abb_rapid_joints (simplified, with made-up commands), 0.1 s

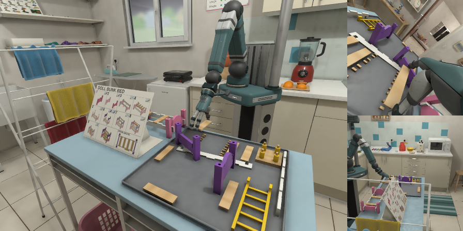R joints -30 21 135 -15 -3, 452 243 97, 6 0 -100, 84 54 5, 96, tips 14 -20 118, 21 112 120, 4 128 116. Torso joints 637. Base. Camera 850 930 462, -32 -87 -37, -93 36 -4
MoveAbsJ [-30.2,20.6,134.6,-15.3,-2.9], v10, fine, tool0;
g_MoveTo 96.0;
Set_thumb [14.0,-19.6,118.3];
Set_index [20.9,112.3,120.5];
Set_middle [4.2,127.9,115.7];
Set_torso [637.4];
Set_base [0.0,0.0,0.0];

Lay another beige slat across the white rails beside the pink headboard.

MoveAbsJ [-24.9,15.4,135.0,-11.8,-9.4], v300, fine, tool0;
Set_thumb [14.4,-12.2,121.1];
Set_index [21.2,105.3,122.7];
Set_middle [4.2,128.1,115.6];
